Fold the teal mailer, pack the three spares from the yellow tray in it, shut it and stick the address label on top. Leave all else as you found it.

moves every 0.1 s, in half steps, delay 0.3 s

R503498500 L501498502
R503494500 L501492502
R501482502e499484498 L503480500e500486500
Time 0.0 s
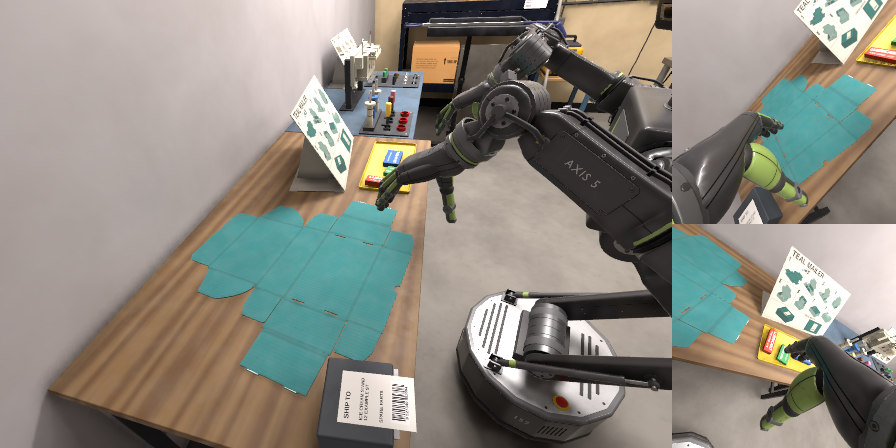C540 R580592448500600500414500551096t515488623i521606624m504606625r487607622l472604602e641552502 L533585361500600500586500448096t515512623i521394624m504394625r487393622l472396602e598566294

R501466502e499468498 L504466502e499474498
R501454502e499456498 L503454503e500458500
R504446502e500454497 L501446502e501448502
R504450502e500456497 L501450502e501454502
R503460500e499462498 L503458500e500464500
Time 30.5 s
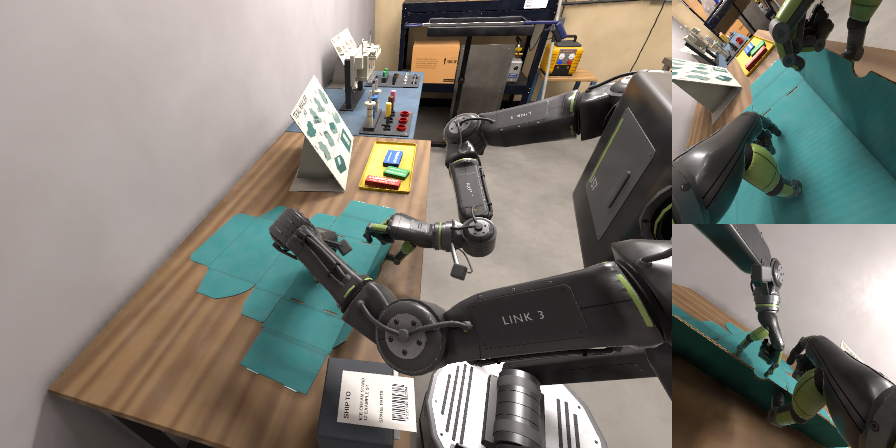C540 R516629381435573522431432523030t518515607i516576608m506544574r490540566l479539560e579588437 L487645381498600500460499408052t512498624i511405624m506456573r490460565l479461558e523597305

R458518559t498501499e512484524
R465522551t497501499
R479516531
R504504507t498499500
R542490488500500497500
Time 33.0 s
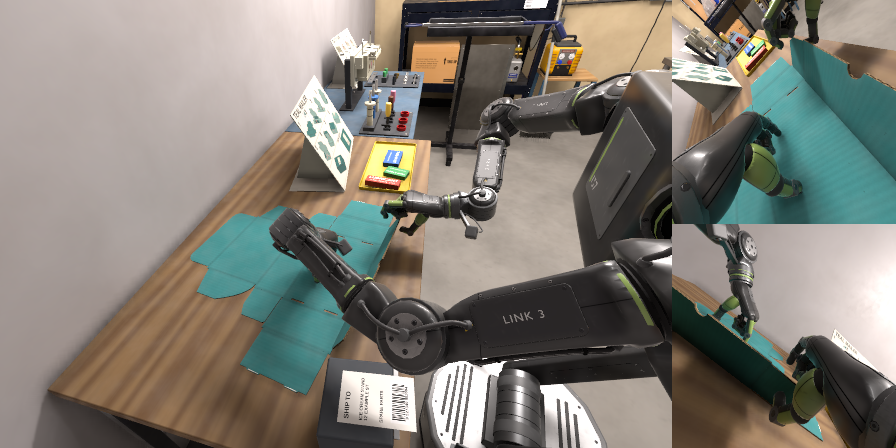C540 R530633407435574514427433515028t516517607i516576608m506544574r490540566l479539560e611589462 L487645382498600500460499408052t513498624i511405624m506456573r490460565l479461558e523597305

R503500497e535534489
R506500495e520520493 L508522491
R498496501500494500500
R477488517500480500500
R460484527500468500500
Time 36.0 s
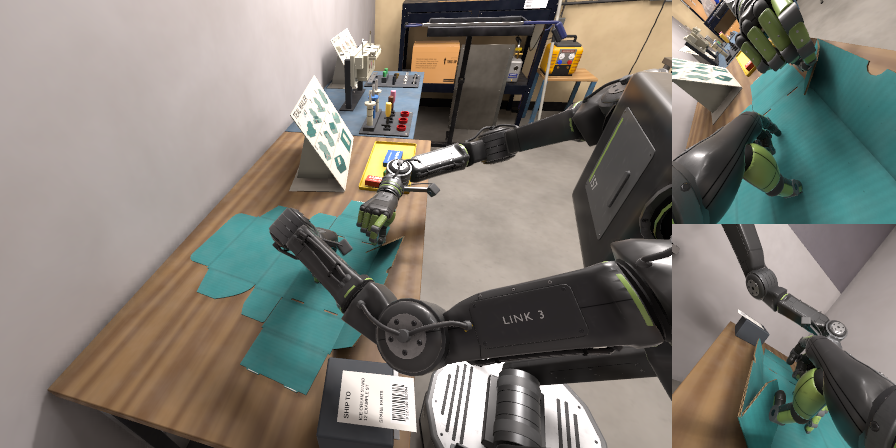C540 R516628385472576441467435431027t516518606i516576608m506544574r490540566l479539560e607603451 L487645381498600500460499408052t513498625i511405624m506456573r490460565l479461558e523597305

R541502554528502487500 L522454520
R537494563525506486500 L514474514
R524488571525510486500
R513490573525510486500
R504498573524510485500
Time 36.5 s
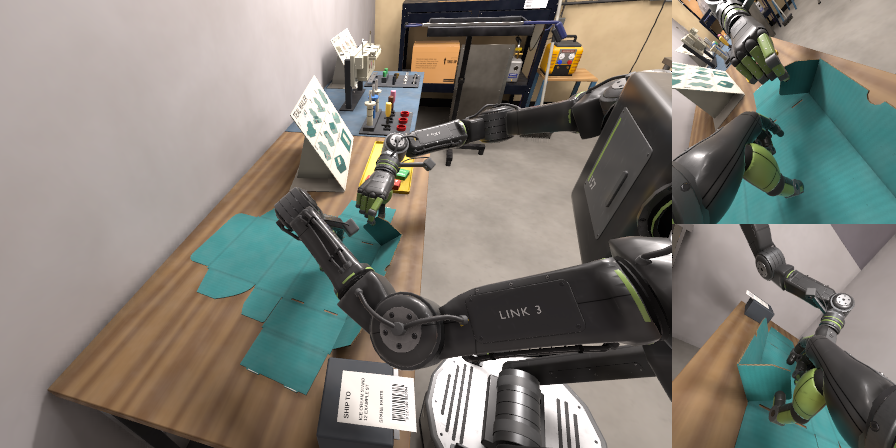C540 R520628404480589460460455420028t516517606i516576608m506544574r490540566l479539560e608591459 L491636384498600497460496409051t515498625i515408626m506456574r490460566l478461560e522594305

R498508572524510485500
R489514570525510486500
R478524566527512485500
R477524551521510488500
R488512526512504492500
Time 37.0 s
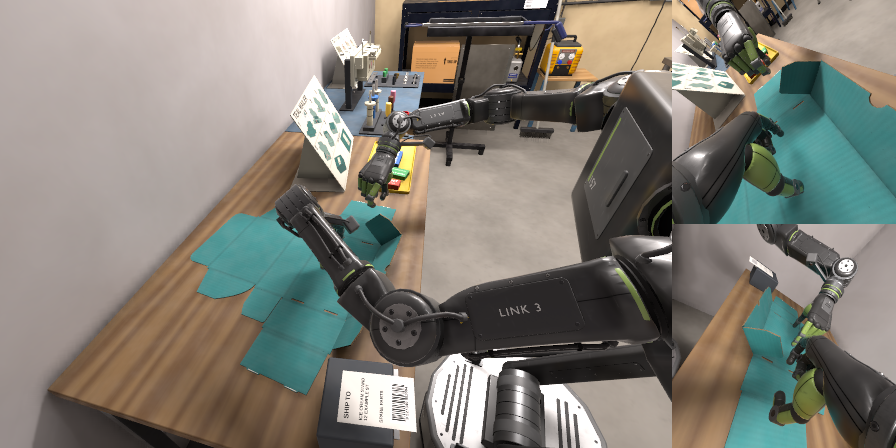C540 R522629426490598483448480417028t516517606i516576608m506544574r490540566l479539560e611580465 L490636385498600496460496409051t515499625i515408626m506456574r490460566l478461560e521593305

hold
hold
L503498497
hold
hold
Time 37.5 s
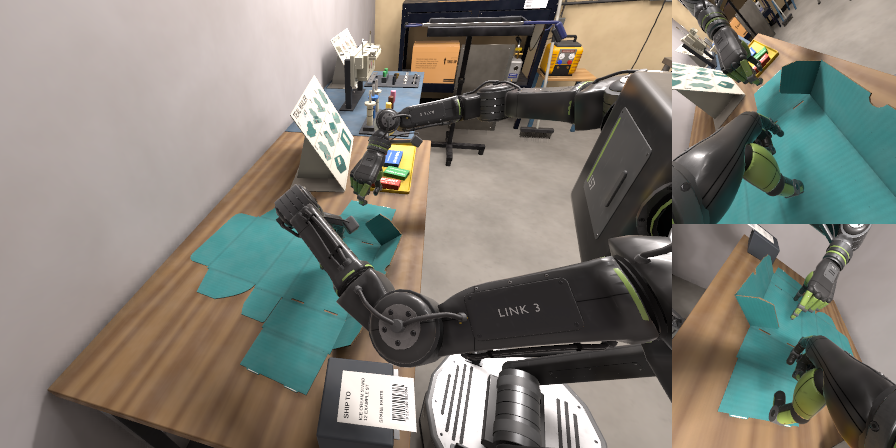C540 R518633435498600495442495418028t516517606i516576608m506544574r490540566l479539560e605577463 L490636385498600496460496409051t515499625i515408626m506456574r490460566l478461560e521593305

R500496497 L500498497
R502496496
hold
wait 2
B506503501
B517508503
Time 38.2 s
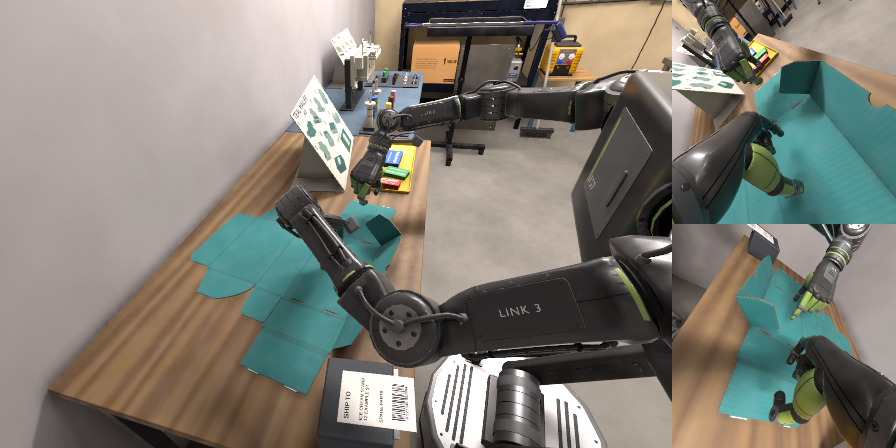C540 R518633435497600496442495418028t516517606i516576608m506544574r490540566l479539560e605577463 L490636384498600496460496409051t515499625i515408626m506456574r490460566l478461560e521593305

B529514505
B538518506
L492504496 B542520507
B540519507
B530514505
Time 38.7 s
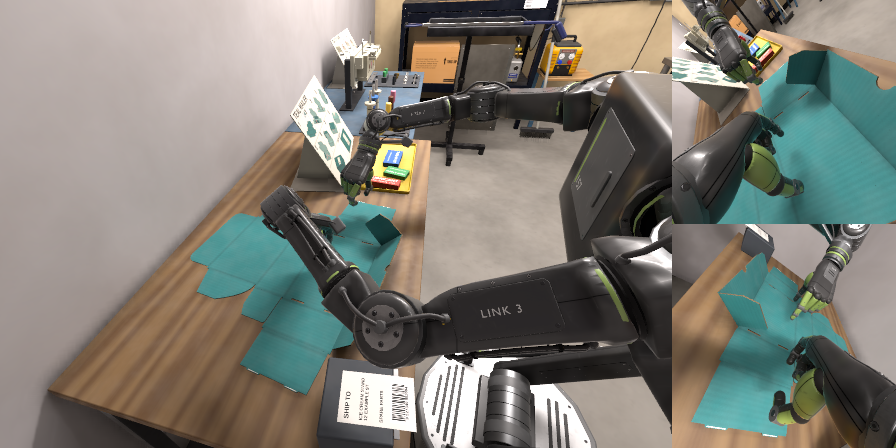C540 R508632434497600495443494418028t516517606i516576608m506544574r490540566l479539560e596577463 L481635383498600496461496408051t515499625i515408626m506456574r490460566l478461560e514593305

B517508503
hold
hold
hold
hold
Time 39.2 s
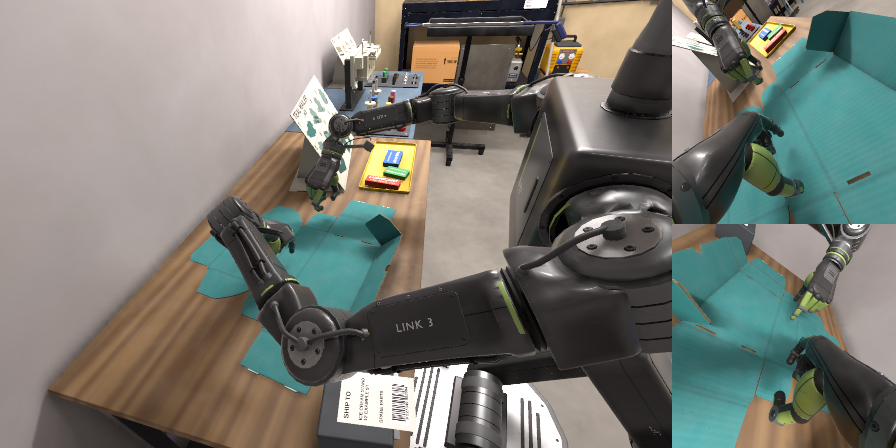C540 R487633431498600496445495417028t516517606i516576608m506544574r490540566l479539560e574577463 L461636380499600496462496407051t515499625i515408626m506456574r490460566l478461560e495594301

R493502498500500500500
hold
hold
hold
hold
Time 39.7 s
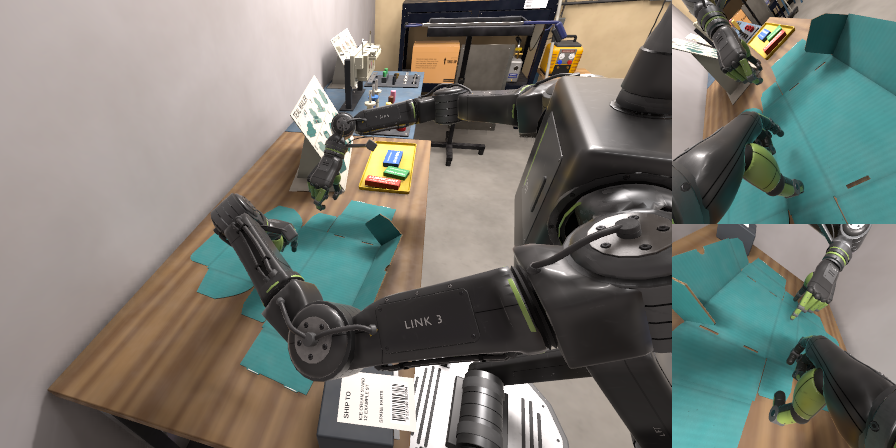C540 R488633432497600495445495417028t516517606i516576608m506544574r490540566l479539560e574577462 L462636380498600496462496407051t515499625i515408626m506456574r490460566l478461560e495593302

R502498499
R501512502 L500512497
R504542505 L499540496500502500500
R504558507 L499556496
R504552505 L500546497502502499500
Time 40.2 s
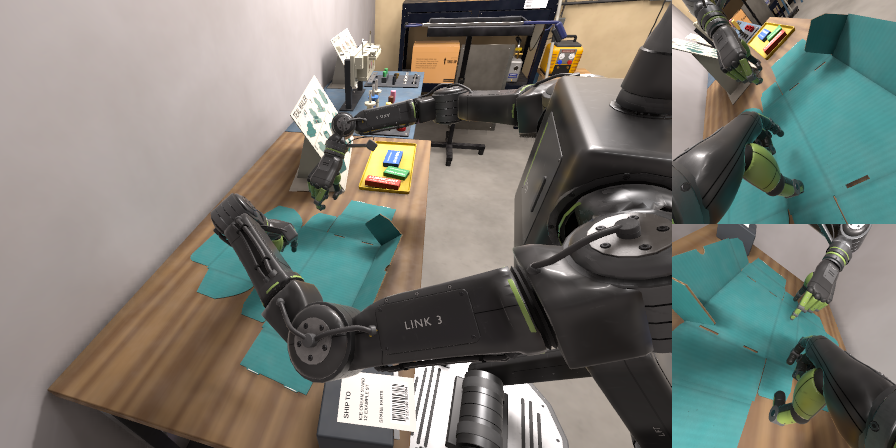C540 R488633432497600496445495417028t516517606i516576608m506544574r490540566l479539560e574577462 L462636380498600496462496407051t515499625i515408626m506456574r490460566l478461560e495593302

R503536503 L502528499
R501528502 Li499499499
R499520498498500501500
hold
R500500500500500500500 Li500498500
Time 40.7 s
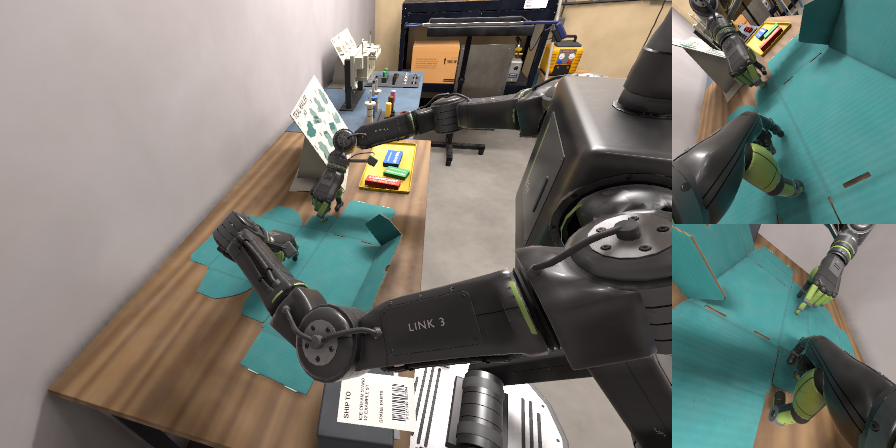C540 R489645433497600495445494417028t516517606i516576608m506544574r490540566l479539560e574583460 L461644380499600500461500408051t515499625i515409626m506456574r490460566l478461560e497596303

Li499498500
Ri499501500
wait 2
R500500503
Li499497500
R500500503
Lt500500499
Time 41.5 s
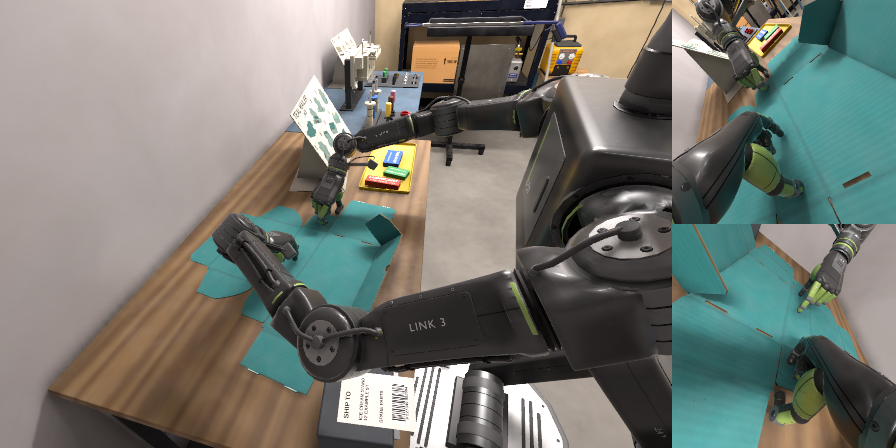C540 R489647433497600495445494417028t516517606i516577607m506544574r490540566l479539560e573585459 L461644380500600500461500408051t515499625i515409625m506456574r490460566l478461560e497597303

hold
Li499497501
R496504495 L502524496
R492510491 L502526496i499496500
R489510483 Lt500500501
R489508478
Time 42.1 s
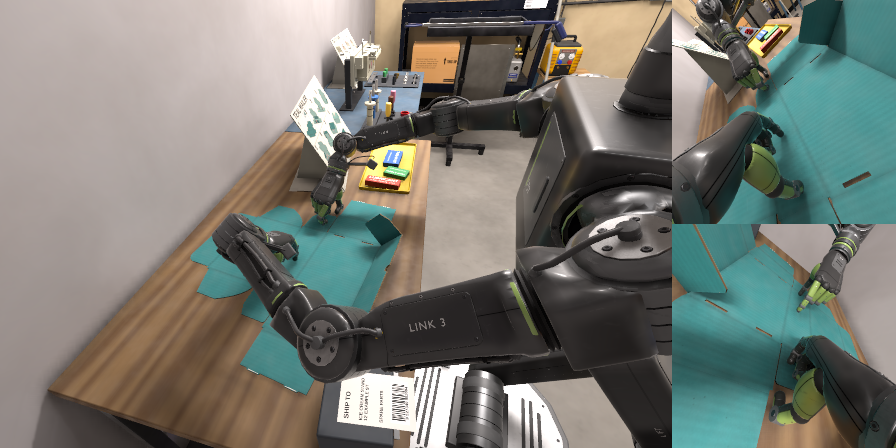C540 R489648433497600495445494417028t516517606i516577607m506544574r490540566l479539560e573585459 L461644380500600501461501408051t515499624i515409626m506456574r490460566l478461560e497597303

R492502481 L503526500
R495494488496500501500
R497484490488500508500 L503526500i499495499
R497472490478500514500t501502499
R497462487472500519500t501503499
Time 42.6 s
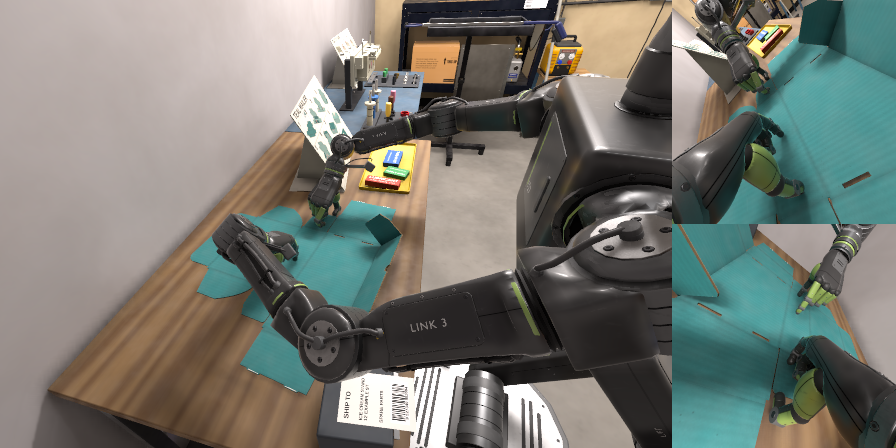C540 R487647431497600495445494417030t515515607i516576607m506544574r490540566l479539560e571585458 L462644380500600501461501408051t515499625i515409626m506456574r490460566l478461560e497597303

R496460485468500522500 Li498493499
R494462481467500520500t501504498 Li498492499
R492464475467498520500t501505498 Li498491499
R489470472467498520500
R488478471469500519500t501504498 Li499490499
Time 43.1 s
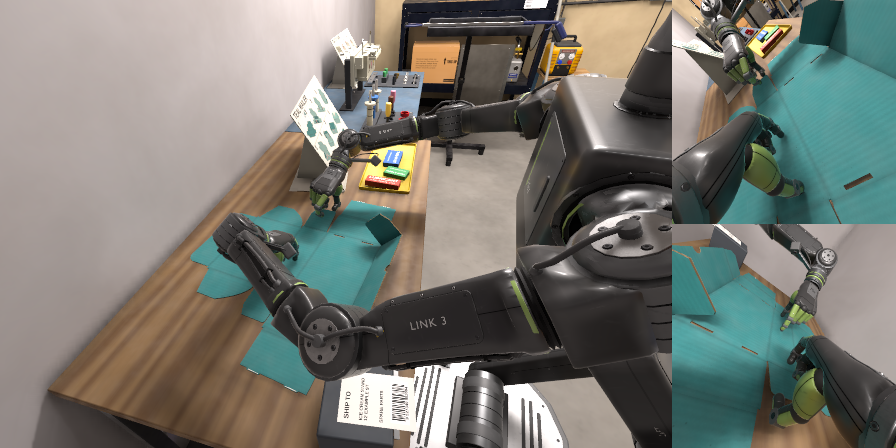C540 R486639429482595474447468421031t516514608i516577608m506544574r490540566l479539560e577588460 L462644380500600501461501408051t515499625i515411625m506456574r490460566l478461560e497597304

R492494475479500512500 Li499490499
R493506482 Li499490499
Rt501498501 Li499490499
Rt501496502
R495512488496498501500
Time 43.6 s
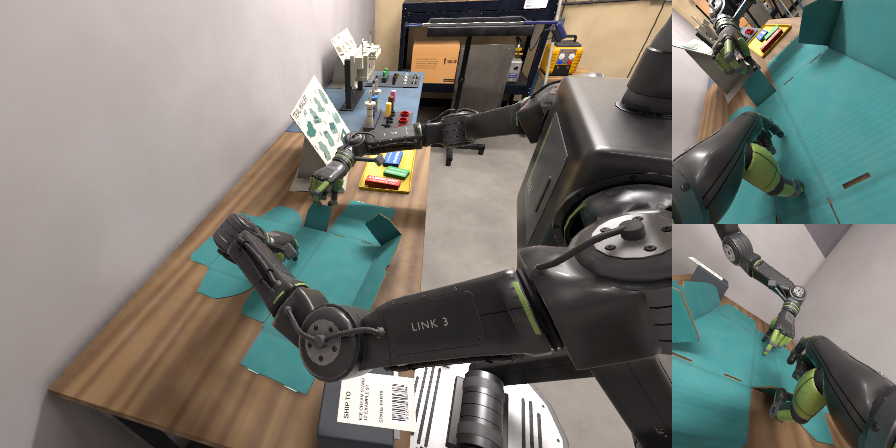C540 R485630426468583454454444431024t516521605i516577608m506544574r490540566l479539560e581594459 L462644380500600501461501408051t515499625i515409626m506456574r490460566l478461560e497597303

R489500472488498505500t501495502 Li500490498
R481490453481498511500t501495502 L503524500
R475492440482500510500t501495502 Li500489497
R471504435491500505500t500493502
R471512438t500494501
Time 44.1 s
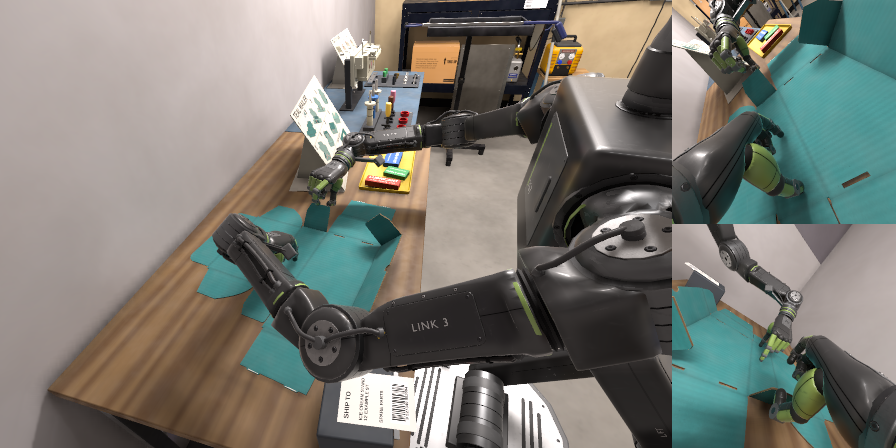C540 R483628423466579449456439434025t516520605i516577608m506544574r490540566l479539560e580594458 L462644380500600501461501408051t515499625i515409626m506456574r490460566l478461560e497597303

R475514443
R480526449503500497500t500499500 Li500499500
R481536456509500495500t499501500 Lt499497500i499500500
R483542467512500492500 Li500502501
R488548476513500491500t499502499 Lt499496500i500503501
